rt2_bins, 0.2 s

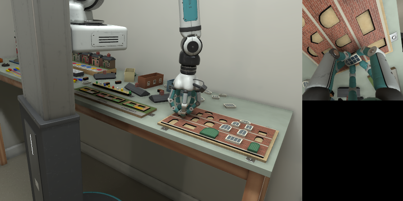R 350 -236 889, 0 0 -100, -40 92 0, 32, tips 0 -21 146, 29 -9 147, 16 22 146, -14 19 147, -29 -10 146. Base. Camera -316 -819 1244, 61 71 -35, 77 -63 6

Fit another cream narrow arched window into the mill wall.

0 127 128 124 128 128 121 228 128 126 128 129 127 128 128 128 129 128 129 128 127 129 128 128 128 128
